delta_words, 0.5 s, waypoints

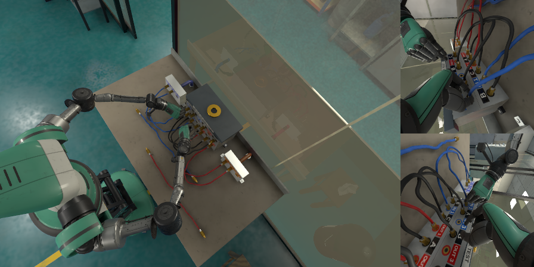R 68 1179 472, 66 59 47, -58 0 81, 7, tips 15 31 124, 15 62 125, 6 43 74, -10 40 66, -22 39 59. L 11 1225 615, 65 59 49, -60 0 80, 1, tips 16 -34 124, 16 -55 125, 7 -45 63, -10 -43 56, -22 -42 51. Base. Camera 1354, 8 93 36, 100 -9 0

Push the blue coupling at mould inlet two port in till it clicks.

R left 1 up 1 near 1 tipaway 0 close 1t500500500i500500500m500500500r500500500l500500500 L right 6 up 1 away 11 tipaway 0 close 1t500485495i502515494m500500500r500500500l501500500 B499500500
